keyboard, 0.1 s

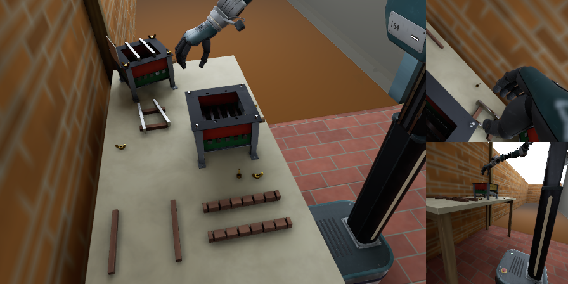R -90 497 921, -26 96 -7, -86 -26 -43, 50, tips 15 14 124, 21 80 125, 4 79 125, -13 80 122, -27 82 110. Base. Camera 1594, -3 68 73, 100 4 0

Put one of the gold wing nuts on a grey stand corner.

> d13 f8 w20 i4 q1 l4
